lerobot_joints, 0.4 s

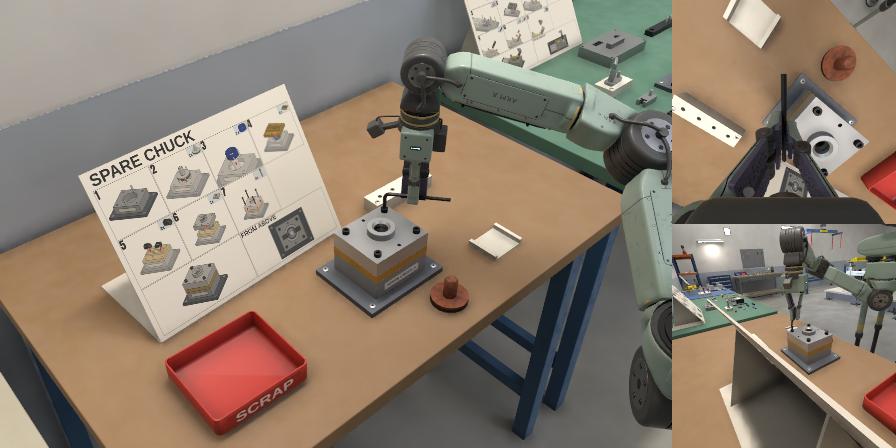R joints 50 117 -79 83 -64 103 1, 748 -27 143, 0 0 -100, -62 79 0, 5. Torso joints 564. Base. Camera 81 730 880, 59 -51 -63, -66 -75 -1
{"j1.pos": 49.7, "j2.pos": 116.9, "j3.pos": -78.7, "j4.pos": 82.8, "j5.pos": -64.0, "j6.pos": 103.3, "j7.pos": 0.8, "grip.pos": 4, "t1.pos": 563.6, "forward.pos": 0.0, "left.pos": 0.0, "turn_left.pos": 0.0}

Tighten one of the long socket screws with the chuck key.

{"j1.pos": 50.1, "j2.pos": 118.0, "j3.pos": -79.2, "j4.pos": 84.9, "j5.pos": -62.6, "j6.pos": 101.5, "j7.pos": 17.7, "grip.pos": 0, "t1.pos": 564.2, "forward.pos": 0.1, "left.pos": -0.1, "turn_left.pos": 0.0}
